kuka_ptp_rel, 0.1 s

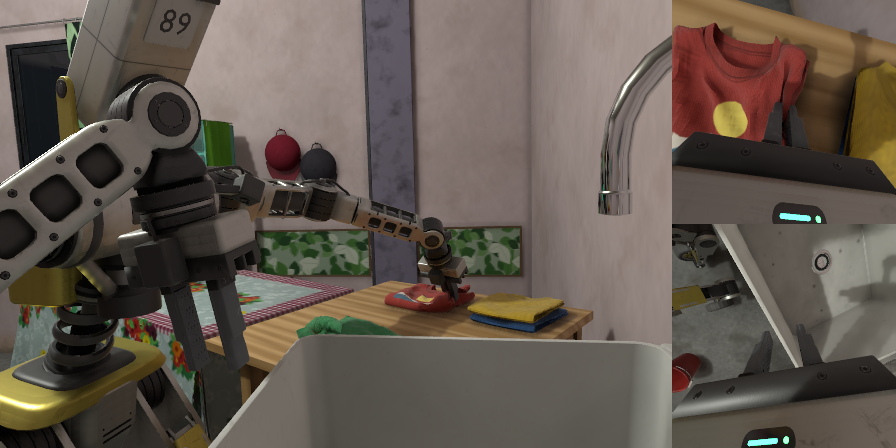R joints 63 56 -36 127 -89 115 -25, 358 -234 232, 15 9 -99, 99 -4 14, 34. L joints 60 79 -82 53 69 -52 -123, 375 763 32, 13 51 -85, 94 -33 -5, 7. Torso joints 306. Base. Camera 642 -620 400, -39 91 -12, 92 38 -5

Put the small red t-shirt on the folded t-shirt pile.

L: PTP_REL {A1 0.57, A2 0.98, A3 0.59, A4 0.85, A5 0.43, A6 -0.69, A7 -0.75}
L: GRIP(7.1)
